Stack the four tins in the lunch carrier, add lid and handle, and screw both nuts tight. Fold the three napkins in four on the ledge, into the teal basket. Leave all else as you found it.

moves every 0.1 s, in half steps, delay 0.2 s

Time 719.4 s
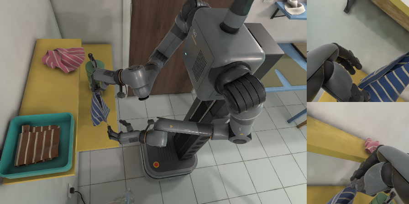C555 R457663378460592499415464539000t518541624i524551625m506539620r486543556e529669443 L481705358438530572576500565047t517485624i526421625m506422625r487460567e615667339

hold
hold
hold
hold
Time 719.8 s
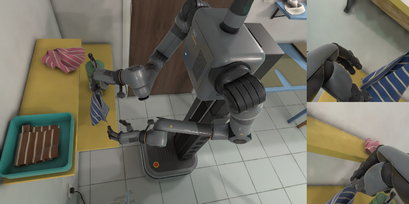C555 R457663378460592499415464539000t518541624i524551625m506539620r486543556e529669443 L481705358438530572576500565047t517485624i526421625m506422625r487460567e615667339

hold
hold
hold
hold
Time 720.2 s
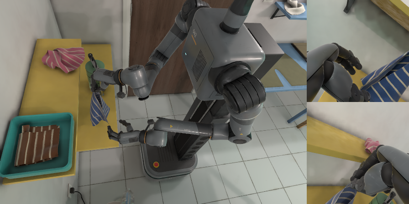C555 R457663378460592499415464539000t518541624i524551625m506539620r486543556e529669443 L481705358438530572576500565047t517485624i526421625m506422625r487460567e615667339

hold
hold
hold
hold
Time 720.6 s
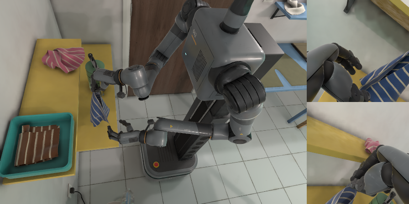C555 R457663378460592499415464539000t518541624i524551625m506539620r486543556e529669443 L481705358438530572576500565047t517485624i526421625m506422625r487460567e615667339

hold
hold
hold
hold
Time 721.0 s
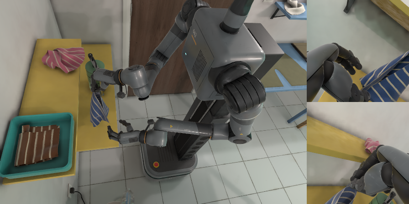C555 R457663378460592499415464539000t518541624i524551625m506539620r486543556e529669443 L481705358438530572576500565047t517485624i526421625m506422625r487460567e615667339

hold
hold
hold
hold
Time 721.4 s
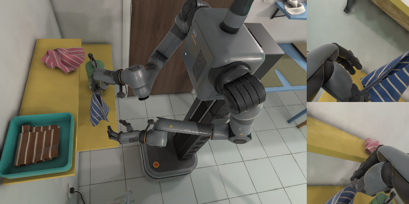C555 R457663378460592499415464539000t518541624i524551625m506539620r486543556e529669443 L481705358438530572576500565047t517485624i526421625m506422625r487460567e615667339

hold
hold
hold
hold
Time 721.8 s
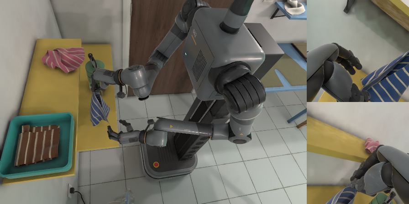C555 R457663378460592499415464539000t518541624i524551625m506539620r486543556e529669443 L481705358438530572576500565047t517485624i526421625m506422625r487460567e615667339

hold
hold
hold
hold
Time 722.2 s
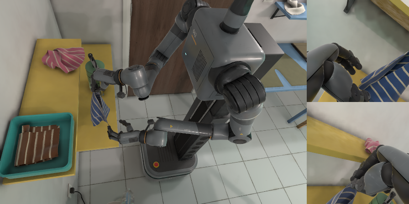C555 R457663378460592499415464539000t518541624i524551625m506539620r486543556e529669443 L481705358438530572576500565047t517485624i526421625m506422625r487460567e615667339

hold
hold
hold
hold
